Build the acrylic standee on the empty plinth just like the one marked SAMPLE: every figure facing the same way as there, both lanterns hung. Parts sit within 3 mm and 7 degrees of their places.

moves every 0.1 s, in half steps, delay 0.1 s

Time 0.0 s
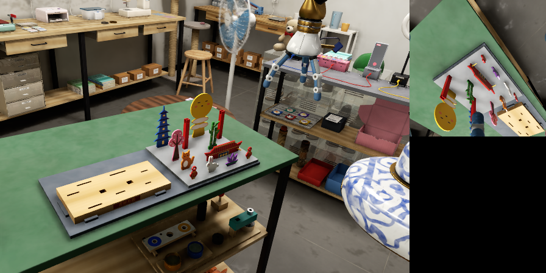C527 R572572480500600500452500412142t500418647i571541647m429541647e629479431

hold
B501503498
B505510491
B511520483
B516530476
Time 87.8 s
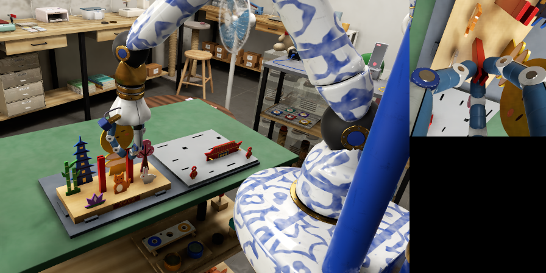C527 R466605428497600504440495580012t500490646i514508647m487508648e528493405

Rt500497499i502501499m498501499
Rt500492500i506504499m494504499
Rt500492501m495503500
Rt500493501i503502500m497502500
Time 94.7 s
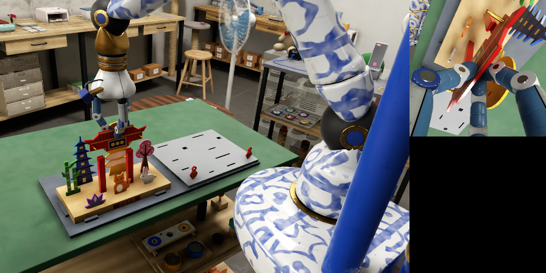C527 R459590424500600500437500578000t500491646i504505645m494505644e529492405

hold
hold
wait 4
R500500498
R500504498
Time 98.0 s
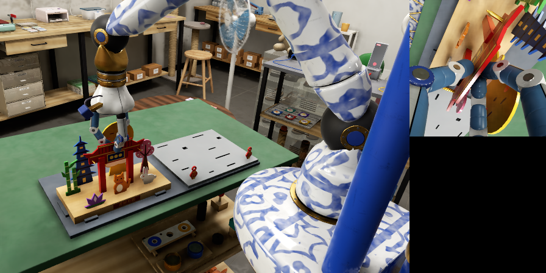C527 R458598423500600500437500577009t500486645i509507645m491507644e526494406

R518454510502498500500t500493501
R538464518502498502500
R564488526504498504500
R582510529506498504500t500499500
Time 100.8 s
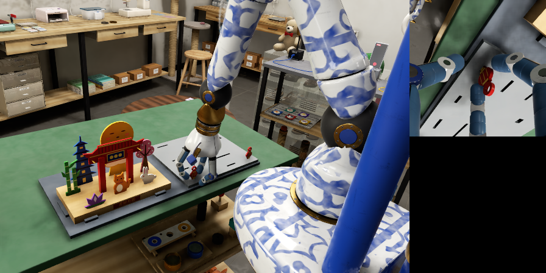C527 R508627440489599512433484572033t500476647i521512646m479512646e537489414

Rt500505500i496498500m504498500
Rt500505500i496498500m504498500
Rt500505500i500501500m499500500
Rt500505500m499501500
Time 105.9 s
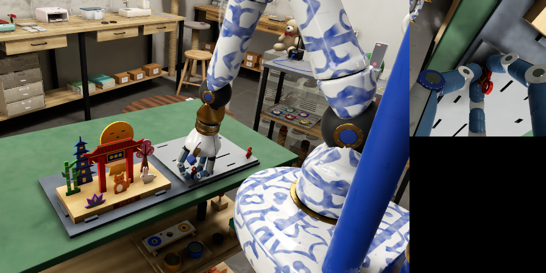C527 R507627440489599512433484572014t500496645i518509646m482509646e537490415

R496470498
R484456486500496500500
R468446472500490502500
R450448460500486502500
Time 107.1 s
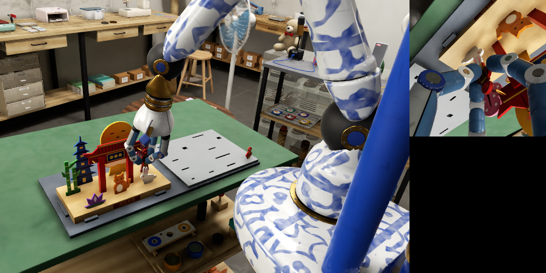C527 R477607424484598511419481555014t500496645i518509646m482509646e539485402

hold
hold
hold
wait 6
R500500502
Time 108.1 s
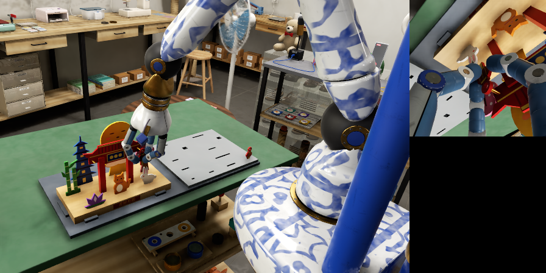C527 R476607425484598511419480555014t500496645i518509646m482509646e538486402

R498502506
R496502508
R494502508
R494502508
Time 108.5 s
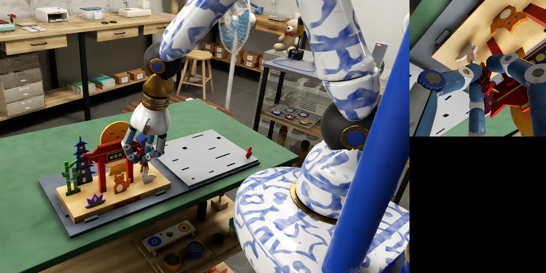C527 R475607426484598511419480555014t500496645i518509646m482509646e538486403

R494502508
R494502508
hold
hold
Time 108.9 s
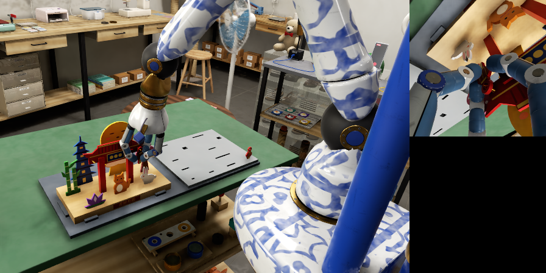C527 R474608428484598511419480555014t500496645i518509646m482509646e536487404

R500500500
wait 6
Rt500498501i496500499m504499499
Rt500489502i500502500m500501500
Rt500480501i504504500m496504500
Rt500480501i505504500m495504500
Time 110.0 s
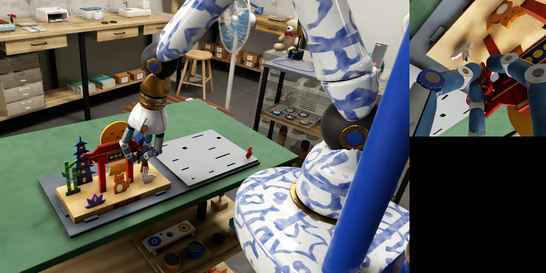C527 R474608428484598511419480555016t500493646i518509646m482509646e536487404

Ri504504500m495504500
Rt500495500i502502500m498502500
hold
hold
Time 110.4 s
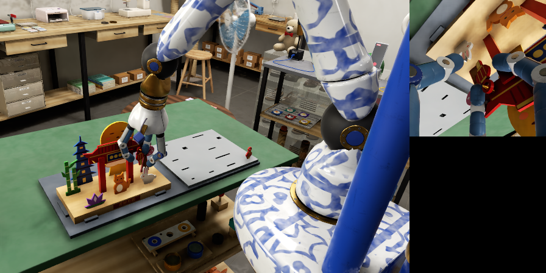C527 R474608428484598511419480555037t500474647i523513646m477513646e536487404

R506500496
R514500492
R514500490504504506500t500505500i496498500m504498500
R510498490512512512500
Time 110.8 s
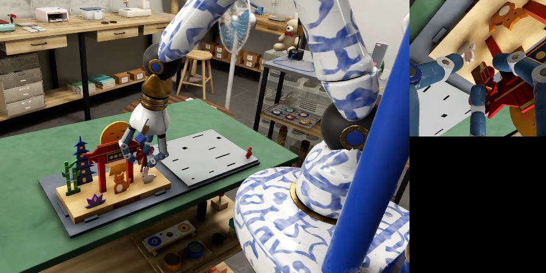C527 R475608427484598511419480555037t500474646i523513646m477514646e537487404

R506496488516518516500t500505500i496498500m504497500
R504496490518520518500t500505500i496497500m504497500
R500496492518520520500t500505500i496497500m504497500
R498496494518520520500t500505500i496497500m504498500
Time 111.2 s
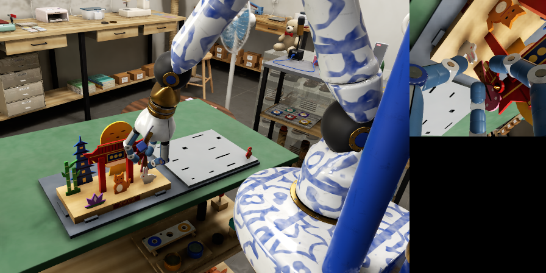C527 R476607425475594524429466561027t500480647i519511646m481511646e539485393

R498496496518518518500t500505500i496498500m504498500
R498494496518518518500t500505500i496498500m504498500
R496492498516514516500t500505500i496498500m504498500
R494494502t500504500i496497500m504497500
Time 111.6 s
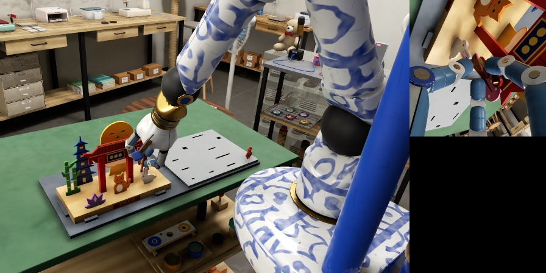C527 R476607425467586538444450566015t500486647i514508647m486508647e537488372

R496500506i496497500m504497500
R494502510i499499499m501499499
R492500510t500505498i495497497m505497497
R492500510t500501500i498499500m502499500
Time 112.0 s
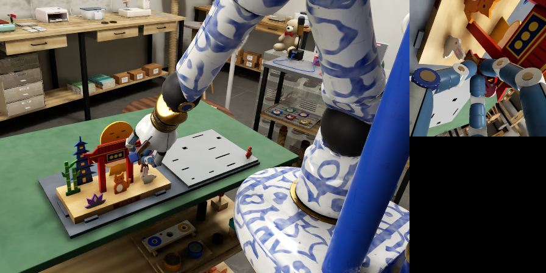C527 R475606426465584542448445565006t500490647i510505647m490506646e536491366

R494500508t500502499i497498499m503498499
R494500506t500504498i494497497m506497497
R496498506t500499501i500500501m500500501
Rt500498501
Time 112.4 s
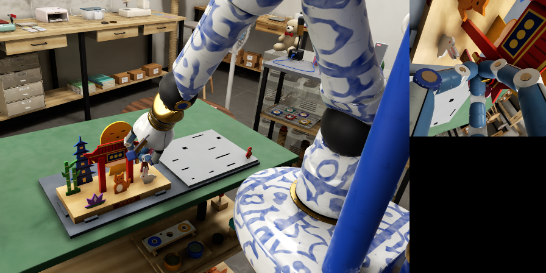C527 R473606427465584543447445565000t500492646i507504645m493504645e535491368

hold
R500500500
hold
hold
R512498486t500497500i503502500m497502500
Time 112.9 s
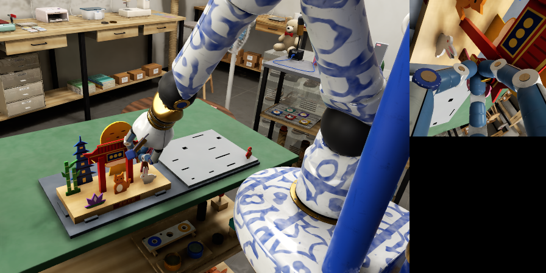C527 R473606428465584543447445565003t500490647i508505647m492505647e535491368

R526496474t500492500i508505500m493504500
R542498480496502498500t500486500i512507500m488507500
R554506500494502494500t500487500i512507500m488507500
R568510530488502490500
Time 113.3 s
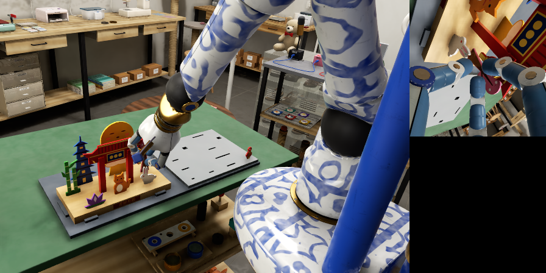C527 R478606424466584542447446566017t500483647i514508647m486508647e539490366

R578512549482504486500i504502500
R578512557480506484500
R572508553482504486500
R568504551482504486500e541484596
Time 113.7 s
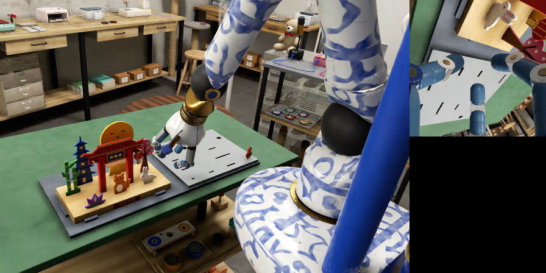C527 R494609433475591533445459573035t500474647i522512647m478513647e544483385

R570504553482504486500e539490580
R574504557480504486500e535496570
R578504559480504484500e528500562
R582506561482504486500e522504554
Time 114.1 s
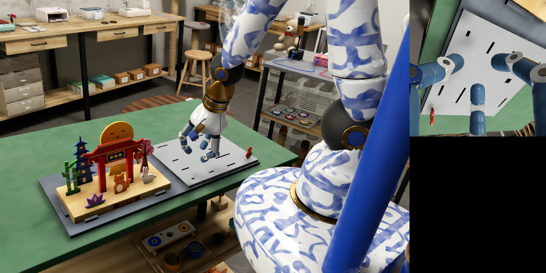C527 R510610444484597521444474578035t500474647i522512647m478513647e552481403

R584508563490502492500
R584508563
R584510561
R584514559500500498500
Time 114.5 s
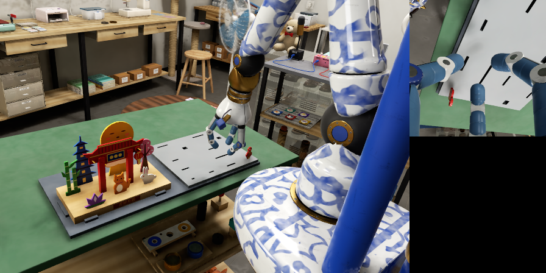C527 R528611457490599513443484581035t500474647i522512647m478513647e558481413

R582520559
R570524551
R546526534
R524522516
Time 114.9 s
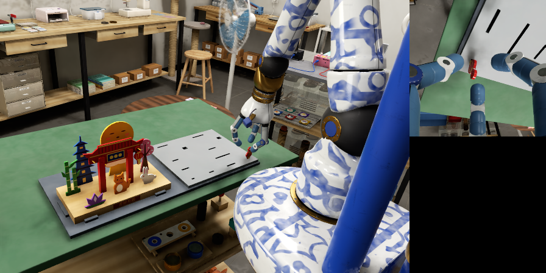C527 R545615470490599512443485581035t500474647i522512647m478513647e564483424

R510510506
hold
hold
hold
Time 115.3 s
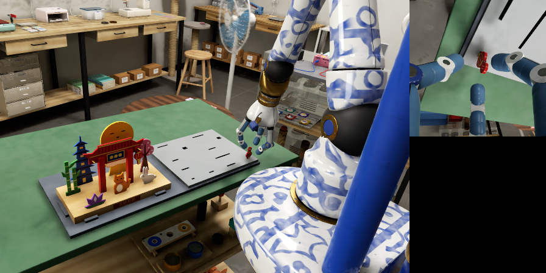C527 R549618472491599512443484581035t500474647i522512647m478513647e565485427

R498518502
R498534502
R500540502
R500536500502502500500
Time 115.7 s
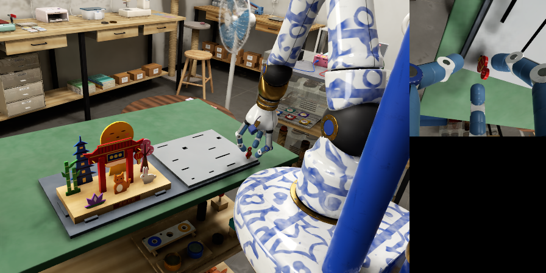C527 R548622472491599512443485581035t500474647i522512647m478513647e564487431

R500522498
R500506500500500500500
hold
Rt500503500i497499500m502499500
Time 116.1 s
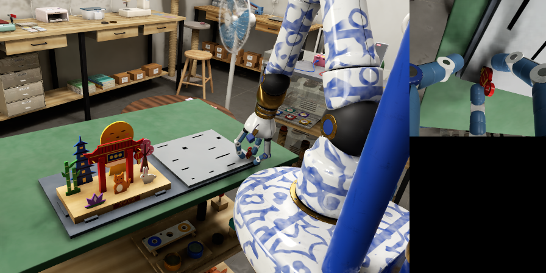C527 R548627472491599513444484581035t500474647i522512647m478513647e563490436

Rt500506500i495498500m504498500
hold
Rt500505500i496497500m504498500
Rt500505500i500499500m502499500
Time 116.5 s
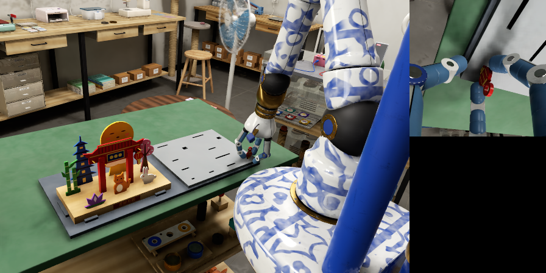C527 R548627472491599513444484581028t500479647i519511647m480511647e563490436

Rt500505500m500500499
Rt500505500
Rt500505500
Rt500505500
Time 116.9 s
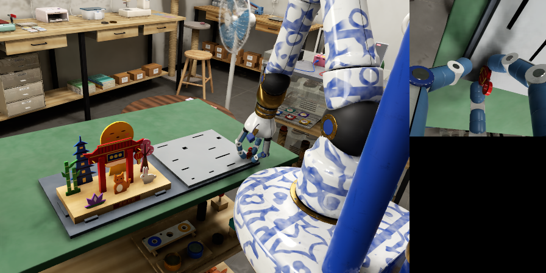C527 R548627472491599513444484581023t500485647i519510647m480511646e563490436

Rt500505500m499501501
Rt500506500
Rt500506500
Rt500502499i497499499m502499499
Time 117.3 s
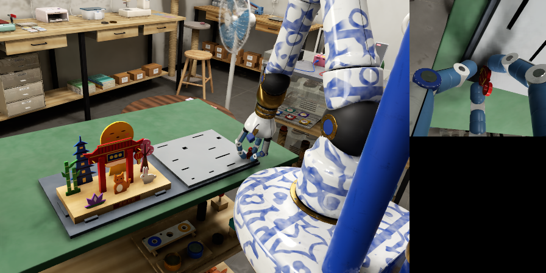C527 R548627472491599513444484581020t500491647i519510647m479512647e563490436

Rt500503498i493497498m506496498
Rt500502500i495498500m505497500
Rt500501500i498500499m502499499
Rt500502499i496499498m504499498
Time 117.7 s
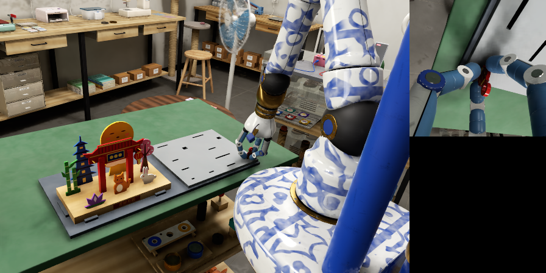C527 R548627472491599513444484581015t500495646i517509647m481510647e563490436

hold
Rt500501499
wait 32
R498500500
R498498502
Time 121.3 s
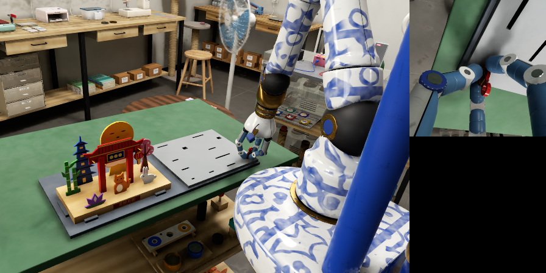C527 R548627472491599513444484581013t500497645i517509646m481511646e563490436

R498482502
R494466496
R478458476
R458456454
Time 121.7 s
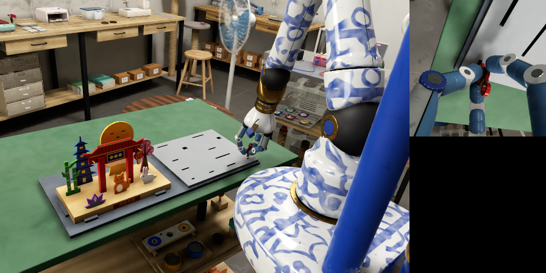C527 R547622472491599513444484581013t500497645i517508646m481510646e563488432

R440462438500504500500
R426468433502506500500
R418472433500506500500
R416474433500506500500
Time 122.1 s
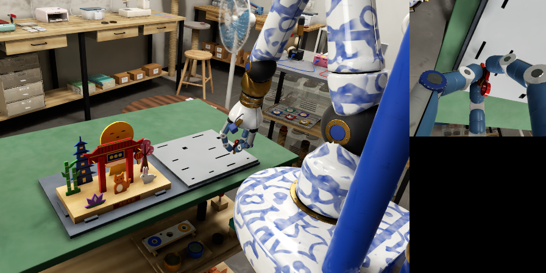C527 R533614458492599514446483583013t500497645i517508646m481510646e557482416

R414476433500508502500
R411480431500508502500
R412482433500506502500
R412484433500506502500
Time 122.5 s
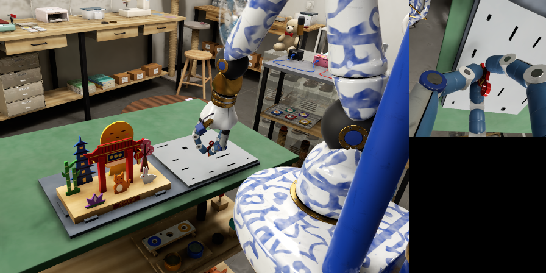C527 R514609443492599515451483586013t500497645i517508646m481510646e552481404

R412484433500506502500
R412486433500506502500
R410488433500508502500
R410488435500508502500
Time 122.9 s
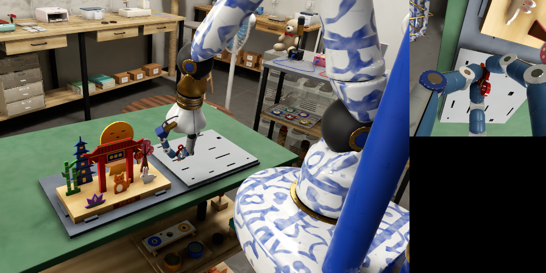C527 R494606429492598517456482588013t500497645i517508646m481510646e546482396

R412490435500506502500
R412492437500506502500
R412496437500506502500
R410498439502506502500
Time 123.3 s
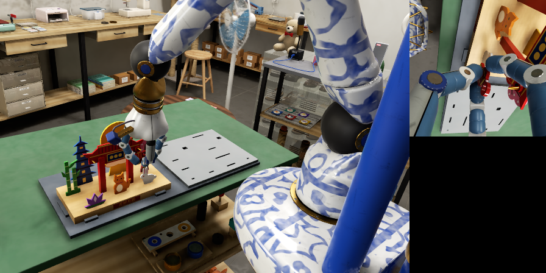C527 R474604415493598518461481590013t500497645i517508646m481510646e537486389

R412504449502504502500
R420512463500502502500
R440514490
R460514512
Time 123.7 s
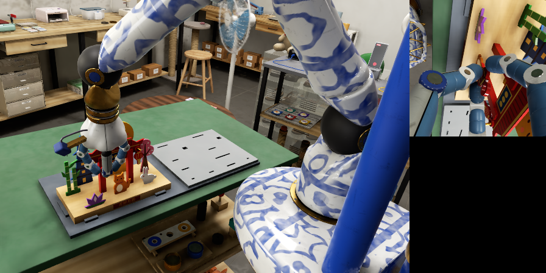C527 R456605405494598519464480591013t500497645i517508646m481510646e525494383

R480508514
hold
R502500502500500502500
hold
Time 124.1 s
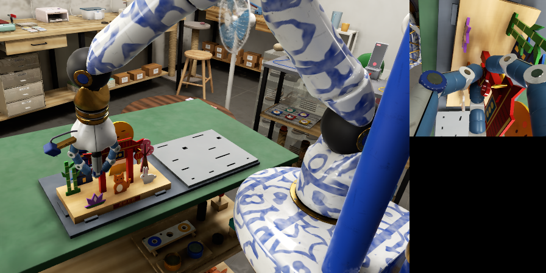C527 R452607407493598518464480591013t500497645i517508646m481510646e521498383

hold
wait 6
R498500500
R496500502
R494502504
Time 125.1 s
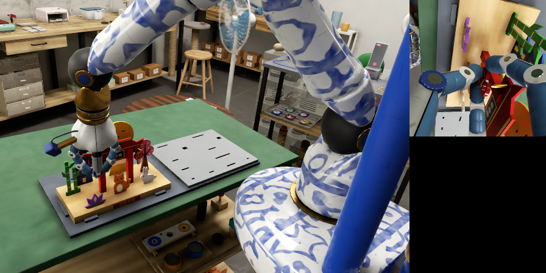C527 R452607407493598519464480591013t500497645i517508646m481510646e521497384

R494502506
R494502508
R494502510
R494502508
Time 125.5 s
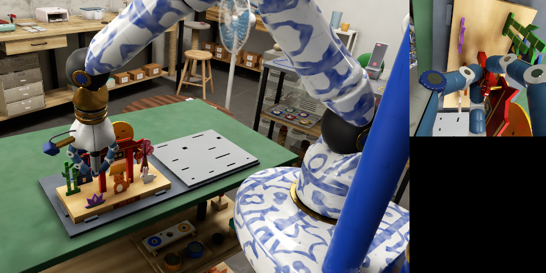C527 R451607408493598518464480591013t500497645i517508646m481510646e520498384

hold
R500500502
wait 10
Rt500496501i498500499m502500499
Rt500486502i502502500m499501500
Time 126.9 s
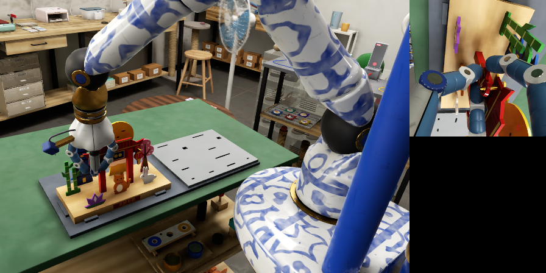C527 R450608409492598519464480591013t500497645i517508646m481510646e519499385

Rt500479501i505504500m497503500
Rt500481501i505505501m497503501
hold
Ri502502500
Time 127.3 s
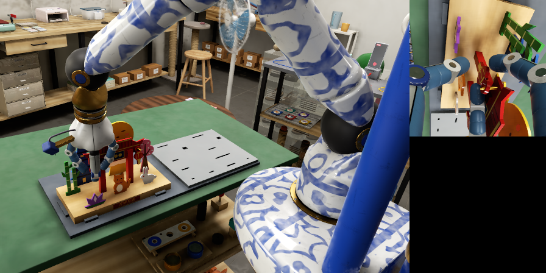C527 R450608409492598519464480591031t500478646i521512646m478512646e519499385

Rm499500500
hold
R502500492
R506500484t500502500i499499500m502499500
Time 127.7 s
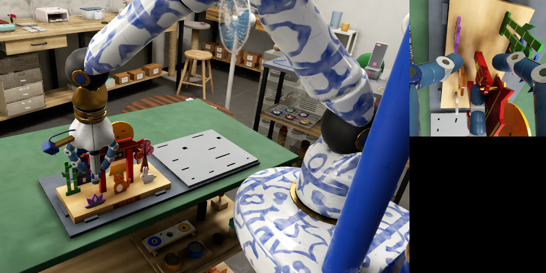C527 R450608409493598519464480591037t500474647i523514646m477513647e519499385

R510500484506494504500t500506500i496497500m505497500
R510498490516486510500
R510494494520482512500t500506500i496497500m505497500
R510494496522480512500t500506500i496498500m505497500
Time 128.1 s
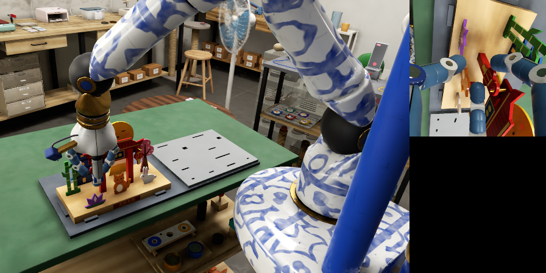C527 R452608407488596523460474588029t500478647i520512647m480511647e522497381

R506496498522480514500t500506500i496498500m505497500
R506496498522480514500t500506500i496498500m505497500
R506496500522482512500t500506500i496497500m505497500
R504496502520482512500t500505500i496497500m505497500
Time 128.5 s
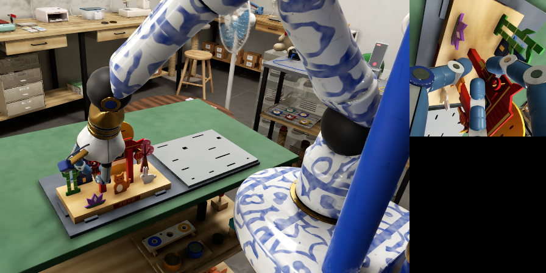C527 R453607406474590536451456575017t500485647i516509647m486508647e527495372

R502496502514488508500i496497500m505498500
R498498502i495498500
R494500506502498502500t500502499i498499499m503499499
R492500510t500501500i497499500m501499500
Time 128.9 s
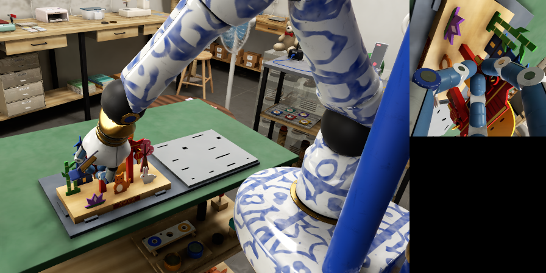C527 R453606407466584542448446566006t500490647i511506647m491505647e529496364

R494500510i498499500
R494500510
R494500508
R494500508
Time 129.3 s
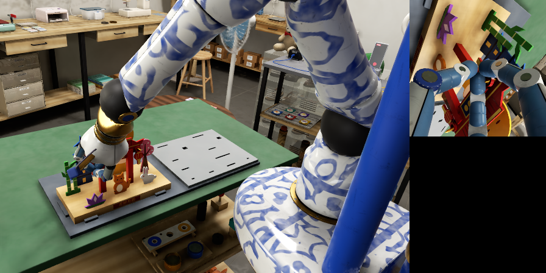C527 R451606409465584542448446566003t500491647i509505647m492505647e528497365

hold
R498498502
hold
hold
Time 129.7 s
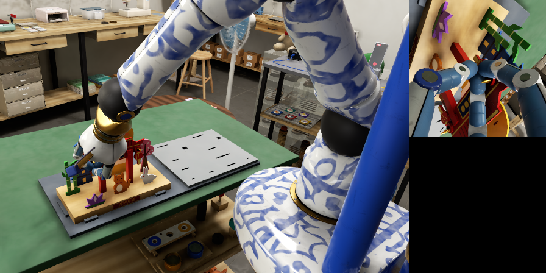C527 R451606410465584542448446566003t500491647i508505647m492504647e527497366

hold
hold
hold
R510498490t500498500i502501500m498501500
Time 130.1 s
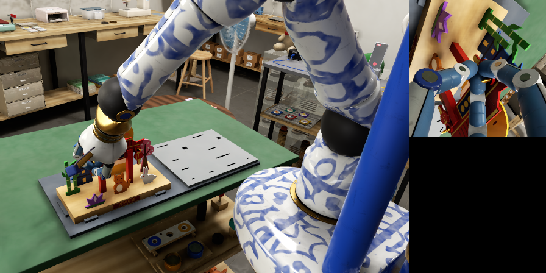C527 R450606410465584542448446566003t500491647i508505647m492504647e527497366

R520496478500502500500t500492500i506504500m493504500
R536494472500508500500t500487500i511506500m489507500
R552496474502516498500t500483499i515508500m485509499
R562492486502522498500t500486499i514508500m487508499
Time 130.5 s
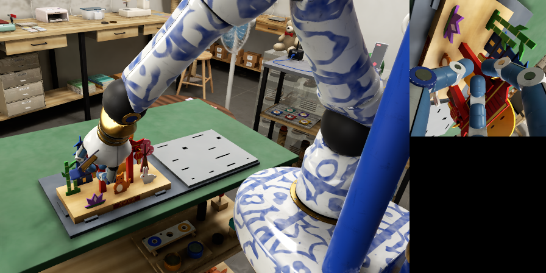C527 R455605406466584542449446567015t500484647i513508646m487507647e531496363

R564490494502524500500t500491500m491505500
R550488498500516500500
R528488496
R512492498500504498500
